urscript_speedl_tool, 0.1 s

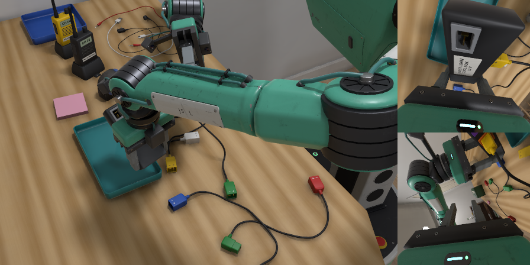R -10 524 677, 10 18 -98, 19 96 20, 38. L -100 657 606, 1 99 13, 76 -9 64, 61. Camera 1536, 0 70 71, 100 0 0

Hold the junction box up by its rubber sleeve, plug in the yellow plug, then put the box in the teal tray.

speedl(in_tool([0.002, -0.001, -0.004, 0.00, 0.00, 0.00]), a=5) # right
rq_move(167) # right
speedl(in_tool([0.103, -0.063, 0.024, 0.15, -1.10, 0.16]), a=5) # left
rq_move(137) # left
